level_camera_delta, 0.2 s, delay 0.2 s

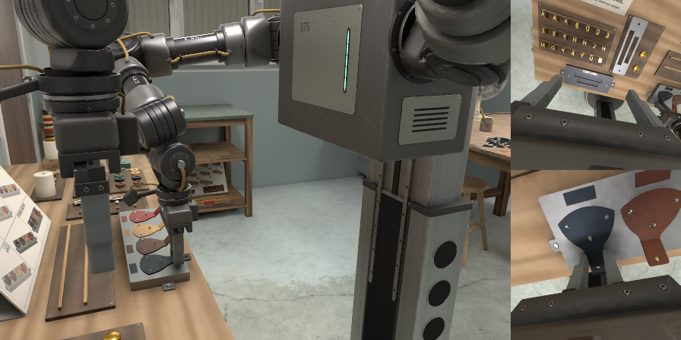R -162 425 781, 0 100 0, -36 -1 93, 26. L -155 178 376, 0 100 0, -39 0 92, 110. Base. Camera 450, 0 29 96, 100 -1 0

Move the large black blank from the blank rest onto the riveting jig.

R498500499506500486474 B500500500
